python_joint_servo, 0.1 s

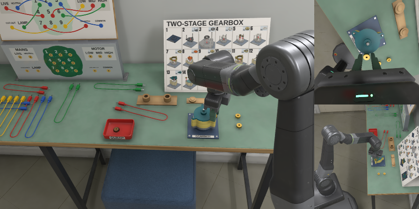R joints -9 30 89 0 61 143, 526 12 90, 0 0 -100, 73 -69 0, 26. Torso joints 405. Base. Camera -88 352 861, 68 -15 -71, -29 -95 -8
arm.servo_j([-0.166, 0.521, 1.558, 0.000, 1.065, 2.495])
arm.gripper.move(0.026)
torso.move(0.405)
base.move(0.000, 0.000, 0.000)

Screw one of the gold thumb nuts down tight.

arm.servo_j([-0.166, 0.522, 1.558, 0.000, 1.064, 2.386])
